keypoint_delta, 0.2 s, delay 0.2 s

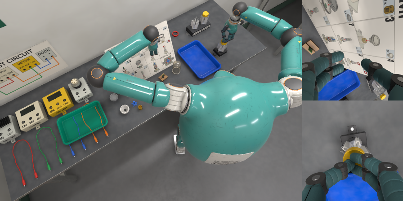R 446 952 833, -1 100 1, 42 1 -91, 0, tips 0 -5 144, 12 4 146, -12 4 145. L -28 826 682, 0 90 43, -15 -42 89, 28, tips 0 23 146, 12 -22 147, -12 -22 147. Base. Camera 1074, -4 92 39, 100 5 0

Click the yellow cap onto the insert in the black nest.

R501512500500501498500500498t500504499i500497499m500497499 L500500501500497504501501496t500501500i500500500m500500500 B500500500
